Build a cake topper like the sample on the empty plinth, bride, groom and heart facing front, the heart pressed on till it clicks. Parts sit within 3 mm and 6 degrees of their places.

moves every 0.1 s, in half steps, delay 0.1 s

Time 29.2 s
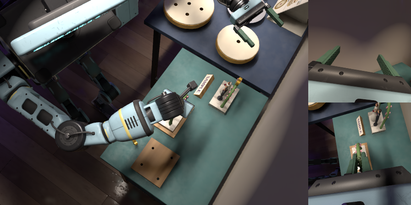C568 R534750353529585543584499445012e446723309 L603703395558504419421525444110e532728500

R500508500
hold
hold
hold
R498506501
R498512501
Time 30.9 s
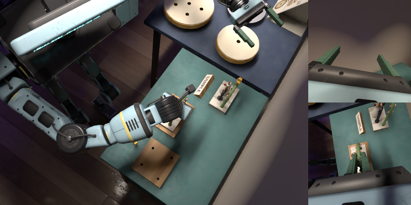C568 R534758353529585543584499445012e446727308 L603703395558504419421525444110e532728500

hold
hold
hold
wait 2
R494486494
R488470484
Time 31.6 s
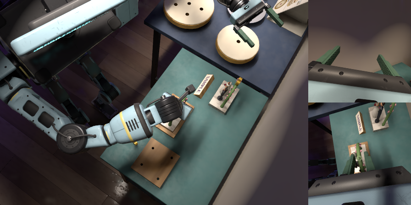C568 R534758353529585543584499445026e445727308 L603703395558504419421525444110e532728500

R478452471500506500500
R468446463500516500500
R458472467500534500500
R454508472499552503500e441492442
R456528478499562503500
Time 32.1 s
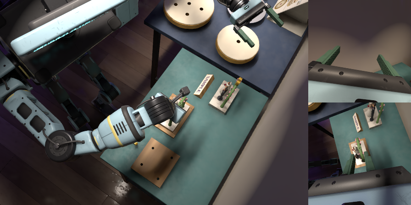C568 R526749345537585537572499430026e435722296 L603703395558504419421525445110e532728500

R455532481500562500500
R453536482501562502500
R455536481501564502500
R455534481501562502500
R452534480501562502503
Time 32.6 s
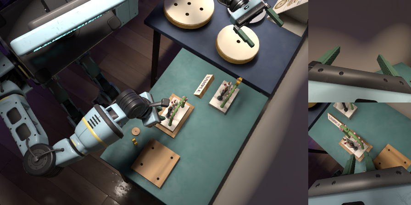C568 R514758340551585510520499402026e424722288 L603703395558504419421525445110e532728500

R451534478499564503500
R450536479499564503500
R451536481501562502500
R449536482500562500504
R448534480500562500500
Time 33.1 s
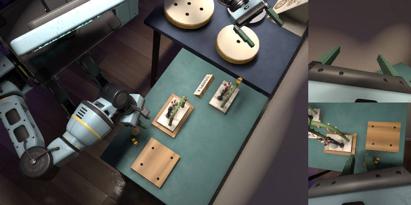C568 R500767334547586481462500408033e423725287 L603703395558504419421525445110e532728500

R448534480501562502500e512512509
R452540480501560502500e512516509
R461544479499552503500e512508509
R478540480499534503500e508496505
R495530484500514500503e501498502
